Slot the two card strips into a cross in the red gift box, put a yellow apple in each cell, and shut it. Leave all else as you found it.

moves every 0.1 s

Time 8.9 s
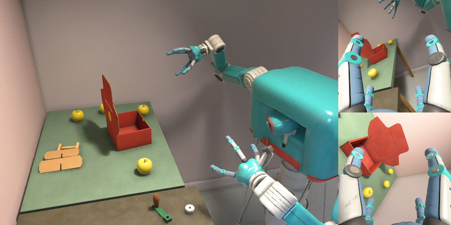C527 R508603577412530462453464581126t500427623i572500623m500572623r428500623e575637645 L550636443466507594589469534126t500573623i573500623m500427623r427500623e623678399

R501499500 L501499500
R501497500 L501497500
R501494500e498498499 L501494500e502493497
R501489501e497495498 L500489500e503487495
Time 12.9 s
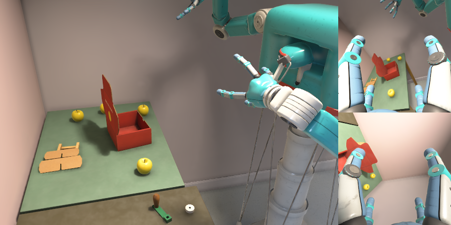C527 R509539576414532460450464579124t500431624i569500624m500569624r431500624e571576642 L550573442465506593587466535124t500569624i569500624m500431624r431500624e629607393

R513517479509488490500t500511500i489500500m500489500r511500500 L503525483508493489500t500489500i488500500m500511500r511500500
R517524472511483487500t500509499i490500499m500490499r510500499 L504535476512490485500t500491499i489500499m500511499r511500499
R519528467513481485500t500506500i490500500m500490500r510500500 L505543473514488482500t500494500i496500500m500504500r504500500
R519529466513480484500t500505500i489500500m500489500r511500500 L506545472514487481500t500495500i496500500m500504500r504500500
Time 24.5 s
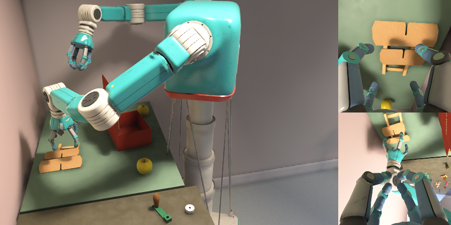C527 R410590527481583447568472432019t500483623i516500623m500516623r484500623e460554615 L397659501497599510451507413095t500554623i554500623m500446623r446500623e450592441

R495498501489500485500 L491523523488504497500
R498497501493500491500 L495514513492502498500
R500497499497499496500 L498506505
L500501501
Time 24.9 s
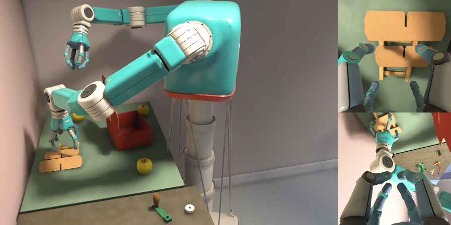C527 R409589527492579440564458436019t500483623i516500623m500516623r484500623e460558614 L395664506501600500448500415095t500554623i554500623m500446623r446500623e445593457

R501499500500500500500 L501499499500500501500
hold
hold
L501501500t500496500i496500500m500504500r504500500
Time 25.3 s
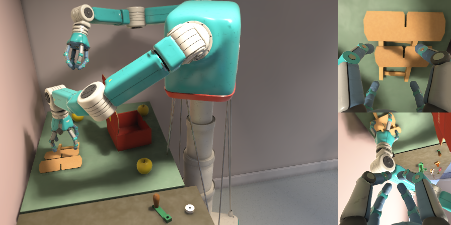C527 R409589527492579440564458436019t500483623i516500623m500516623r484500623e460558614 L395665506500600500448500415095t500554623i554500623m500446623r446500623e445593457

L501504500i494500500m500506500r506500500
L501508500i497500500m500504500r504500500
L501511500500500499500t500498500i496500500m500505500r505500500
L501513500t500495500i493500500m500507500r507500500
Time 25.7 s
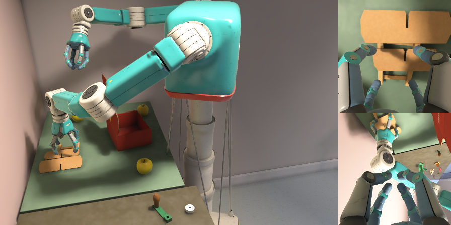C527 R409589527492579440564458436019t500483623i516500623m500516623r484500623e460558614 L395669506501600500448500415085t500550623i549500623m500452623r452500623e446595459

L501513500t500501500i497500500m500502500r502500500
L501511500499500500500t500501500i502500500m500497500r497500500
L501508500t500502500i504500500
L500504500
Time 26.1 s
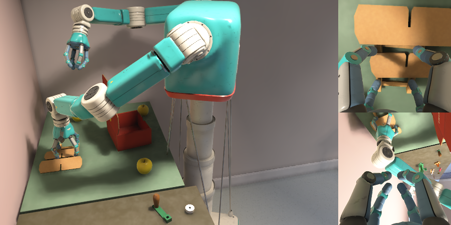C527 R409589527492579440564458436019t500483623i516500623m500516623r484500623e460558614 L395674506501600499448500415086t500550623i549500623m500451623r451500623e447596462

L501502500
L501500500
hold
Lt500491500i491500500m500509500r509500500
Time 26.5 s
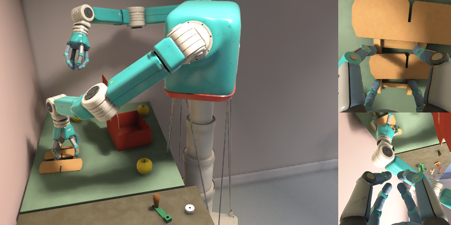C527 R409589527492579440564458436019t500483623i516500623m500516623r484500623e460558614 L395674506501600499448500415086t500550623i549500623m500450623r450500623e447597462

Lt500487500i488500500m500513500r513500500
Lt500488500i488500500
Lt500498500i496500500m500504500r504500500
Lt500497499i493500499m500507499r508500499
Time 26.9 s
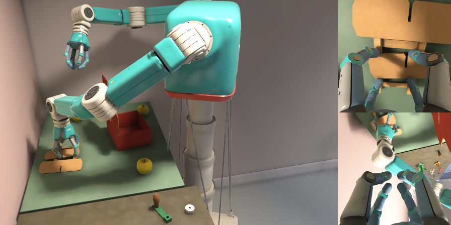C527 R409589527492579440564458436019t500483623i516500623m500516623r484500623e460558614 L395674506501600499448500415071t500541623i543500623m500457623r457500623e447597462

Lt500497499r507500499
hold
hold
L501495499
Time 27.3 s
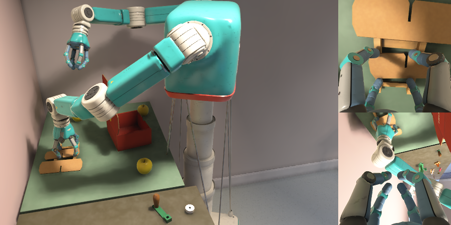C527 R409589527492579440564458436019t500483623i516500623m500516623r484500623e460558614 L395674506501600499448500415071t500541623i543500623m500457623r458500623e447597462

L501489499
L502480499501501500500
L504475499503502501500
L510475496508505501500
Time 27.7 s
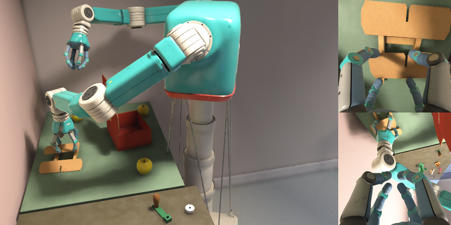C527 R409589528492579440564458436019t500483623i516500623m500516623r484500623e460558614 L396666506500600503446502416071t500541623i543500623m500457623r458500623e446595457

R501499499 L518478493514509501500
R501501498 L525480490519513502500
R501503496 L528481488522516503500
R500507494 L526478487522518505500
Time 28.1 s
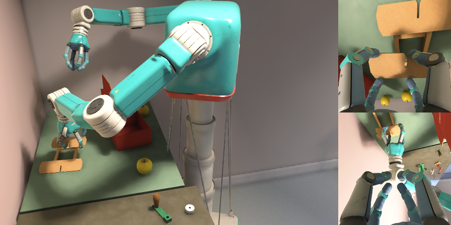C527 R409590527492579440564458435019t500483623i516500623m500516623r484500623e460559613 L405659503500596527432520429071t500541623i543500623m500457623r458500623e454595437

R500510491 L522473487521519506500
R499513489 L518467486520519508500
R499514489 L514462487519520510500
R500514488 L513458491519520511500
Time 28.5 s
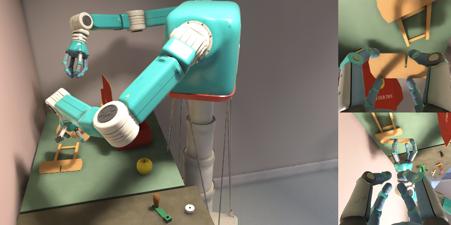C527 R408596522492579440564458436019t500483623i516500623m500516623r484500623e460561609 L413645498502584554413528459071t500541623i543500623m500457623r458500623e465592420

R499514489 L513455496519519511500
R499513489 L513454500519518510500
R500512490 L512457503518516510500
R500509493 L509467503513512507500
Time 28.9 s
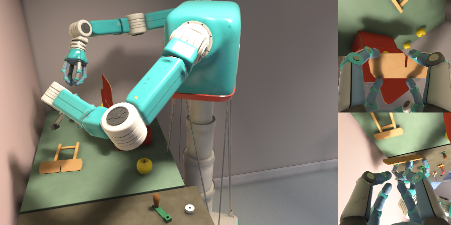C527 R408603517492579440564458436019t500483623i516500623m500516623r484500623e461564604 L419624498507564576402519493071t500541623i543500623m500457623r458500623e472590414

R500505496 L506479502508507504500
L503489501504503502500
R501499499
hold
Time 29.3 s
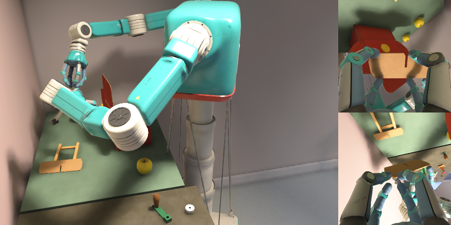C527 R408604517492579440564458436019t500483623i516500623m500516623r484500623e461565602 L420620498509561579401517499071t500541623i543500623m500457623r458500623e473591413

hold
hold
hold
R501499499501500500500
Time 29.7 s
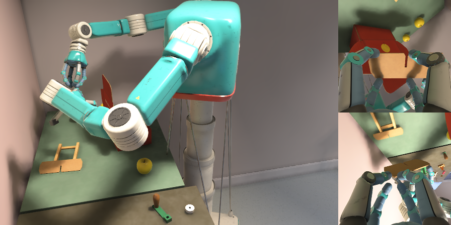C527 R408604517492579440564458435019t500483623i516500623m500516623r484500623e461565602 L420621498509561579401517499071t500541623i543500623m500457623r458500623e473591413

R500500497
R500502495
R500504493501499501500
R500506492
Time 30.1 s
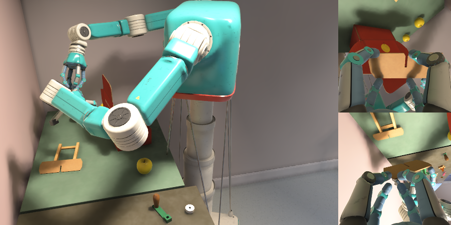C527 R407606514492580441565459435019t500483623i516500623m500516623r484500623e461565599 L420621499509561579401517498071t500541623i543500623m500457623r458500623e473591413

R500508491
R500509492
R500508493
R500505495
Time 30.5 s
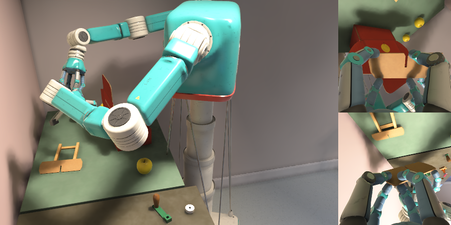C527 R407610511492580441565459435019t500483623i516500623m500516623r484500623e462566594 L420621499509561579401517498071t500541623i543500623m500457623r458500623e473591413

R500503497
hold
hold
Rt500505500i496500500m500496500r505500500
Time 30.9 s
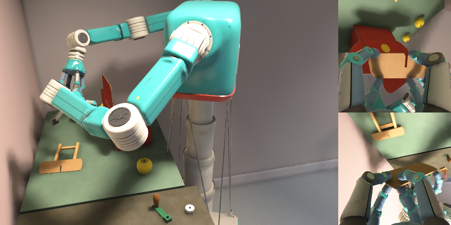C527 R407610510492580441565459435019t500484623i516500623m500516623r484500623e463567593 L420621499509561579401517498071t500541623i543500623m500457623r458500623e473591413

Ri495500500m500495500
Rt500505500i494500500m500495500r506500500
Rt500506500i494500500m500494500r506500500
Rt500505500i494500500m500494500r506500500
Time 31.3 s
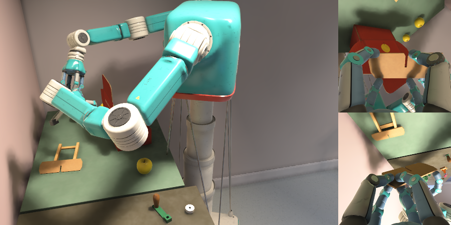C527 R407610510491580441565459435009t500489623i511500624m500511624r489500624e462567593 L420621498509561579401517499071t500541623i543500623m500457623r458500623e473591413

Rt500506499i494500499m500494499r501500499
R501499499t500505497i492500496m500492496r509500495
Rt500513491i480500486m500480486r521500486
Rt500520485i471500476m500470476r531500476
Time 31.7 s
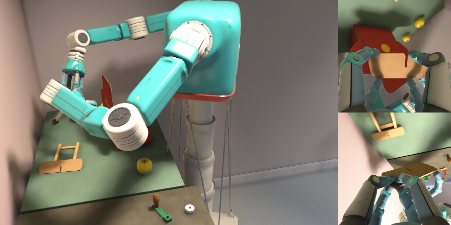C527 R407610510491580441565459435003t500492623i508500623m500509623r491500623e463567593 L420621498509561579401517498071t500541623i543500623m500457623r458500623e473591413

Rt500522484i470500474m500469474r532500474
Rm500470475
Rt500520485r530500475
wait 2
Lt500498500i494500500m500505500r505500500
Lt500504500i501500500m500499500r498500500
Lt500511500i508500500m500491500r491500500
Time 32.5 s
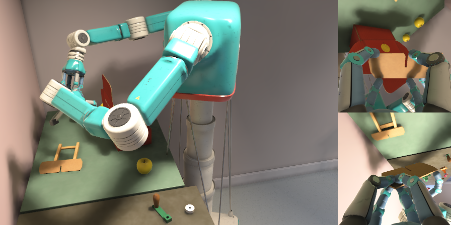C527 R407611510491580441565459435001t500493622i507500623m500508623r492500623e463567593 L420620499509561579401517499071t500541623i543500623m500457623r458500623e473591413

Lt500513500i511500500m500488500r488500500
hold
hold
hold
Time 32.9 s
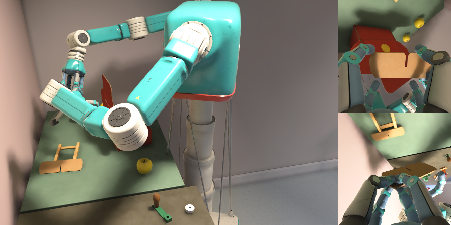C527 R407611510491580441565459435001t500493622i507500623m500508623r492500623e463567593 L420621498509561579401517498095t500554623i554500623m500446623r446500623e473591413

hold
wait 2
L501498499
L500496496
L500492492
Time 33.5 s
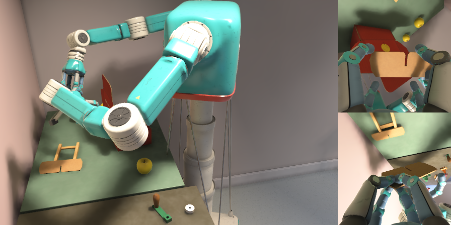C527 R407610510491580441565459435001t500493622i507500623m500508623r492500623e463567593 L419620497509561579401517498095t500554623i554500623m500446623r446500623e473590413

L499488487
L498486483
L497487480499500500500
R501497501500501499500 L493495480496497500500
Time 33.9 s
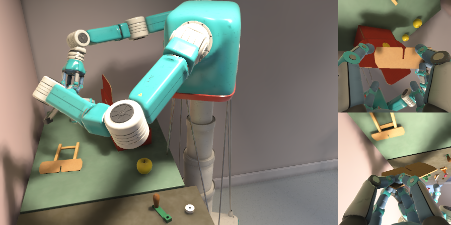C527 R407610510492580441564459435001t500493622i507500623m500508623r492500623e463567593 L418615490509562578401517498095t500554623i554500623m500446623r446500623e474587410

R503495502499504497500 L487507481491492500500
R505490504498508493500 L481520484486488499500e495488497
R507485506498513488500e497493513 L477530486481485499500
R509481507497517484500e496491515 L473535488479483498500
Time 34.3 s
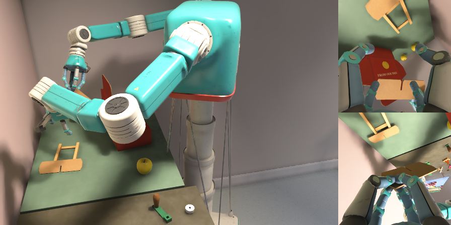C527 R409606512493580440548450428001t500493622i507500623m500508623r492500623e462565597 L409626483497578562404515475095t500554623i554500623m500446623r446500623e472582409

R511479508497520482500 L471536491479482496500
R511479509497521481500 L471536496480482495500
R511479509496520481500 L473536501481482493500
R511479508496520481500 L477537506483481491500
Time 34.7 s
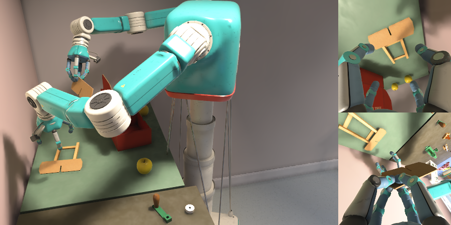C527 R413597516497578437509438422001t500493622i507500623m500508623r492500623e461563604 L396643481492593535416512447095t500554623i554500623m500446623r446500623e461584419

R511479509497521481500 L483538510484480491500
R511478509497521481500 L488538512486480491500
R511478509496520481500 L492537513489481492500
R511479508497520482500 L495531510492485494500
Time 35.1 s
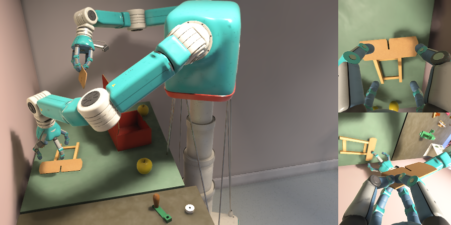C527 R418589520499576434468438429001t500493622i507500623m500508623r492500623e460561612 L391660485497599515436510424095t500554623i554500623m500446623r446500623e452590436

R511480507497519483500e500491516 L498521506495491496500
R509483506497515486500 L500511502498496498500
R507489505498510490500
R504493502499506495500
